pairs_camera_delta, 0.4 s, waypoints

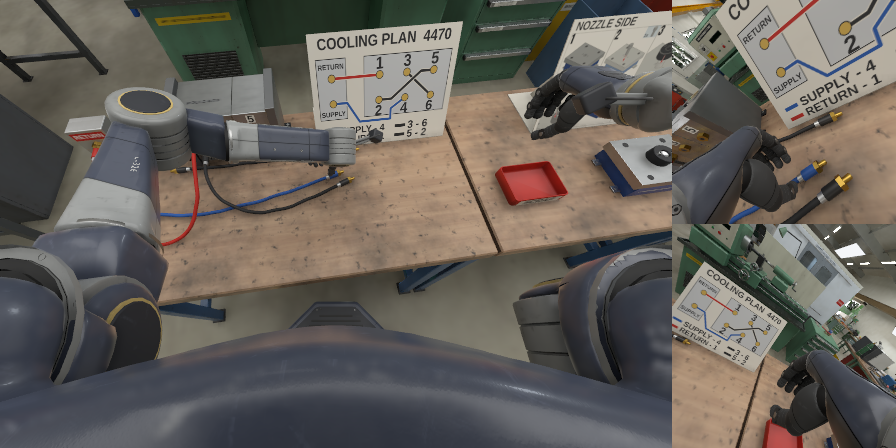R 357 -180 448, 0 21 98, 1 -98 21, 26, tips 15 27 124, 21 67 125, 4 68 126, -12 68 121, -28 70 109. L -25 -165 727, 0 41 91, 40 84 -38, 26, tips 15 -26 124, 21 -67 125, 4 -68 125, -13 -68 122, -27 -70 109. Base. Head 0 66. Camera 1520, 0 -41 -91

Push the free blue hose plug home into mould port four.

R: position x=+0 y=+0 z=+0 grip=+1 thumb thumb_x=+0 thumb_y=+0 thumb_z=+1 index index_x=+0 index_y=+0 index_z=+0 ring ring_x=+0 ring_y=+0 ring_z=+0 little little_x=+0 little_y=-1 little_z=+0 | L: position x=+8 y=+10 z=+39 grip=-1 thumb thumb_x=+0 thumb_y=+0 thumb_z=+0 index index_x=+0 index_y=+0 index_z=+0 middle middle_x=+0 middle_y=+0 middle_z=+0 ring ring_x=+0 ring_y=+0 ring_z=+0 | base forward=+0 left=+0 turn_left=+0.0 | head pan=+0.0 tilt=-0.1
